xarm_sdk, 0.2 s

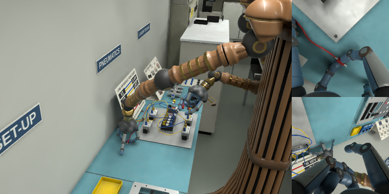R 383 14 288, 53 53 -67, 47 48 74, 0, tips 0 32 135, 30 0 179, 0 -24 87, -30 0 179. L 726 37 3, 0 0 -100, -100 0 0, 8, tips 0 13 162, 141 0 162, 0 -15 163, -137 0 165. Base. Camera 252 1447 1071, 22 -87 -44, -97 -26 2
right.set_servo_cartesian([382.8, 14.1, 288.5, 131.9, 0.3, 135.2])
right.set_gripper_position(0)
right.move_thumb(0.0, 31.8, 135.2)
right.move_index(29.8, 0.1, 178.9)
right.move_middle(0.0, -23.6, 86.5)
right.move_ring(-29.8, 0.1, 178.9)
left.set_servo_cartesian([725.6, 37.3, 2.6, 179.8, 0.0, -89.9])
left.set_gripper_position(35)
left.move_thumb(0.0, 12.9, 162.4)
left.move_index(140.7, 0.1, 162.1)
left.move_middle(-0.2, -14.9, 162.9)
left.move_ring(-137.3, 0.1, 165.0)
base.move(0.0, 0.0, 0.0)

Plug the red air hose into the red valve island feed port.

right.set_servo_cartesian([383.1, 14.0, 288.6, 131.9, 0.3, 135.2])
right.move_thumb(0.0, 41.2, 109.1)
right.move_index(29.4, 0.1, 178.9)
right.move_middle(0.0, -21.8, 101.5)
right.move_ring(-30.1, 0.1, 178.8)
left.set_servo_cartesian([725.7, 44.6, 19.3, 179.8, 0.1, -89.9])
left.set_gripper_position(0)
left.move_thumb(0.0, 9.9, 160.7)
left.move_index(138.3, 0.2, 163.6)
left.move_middle(0.0, -9.9, 159.9)
left.move_ring(-141.7, 0.2, 161.6)
base.move(-0.1, 0.0, 0.0)
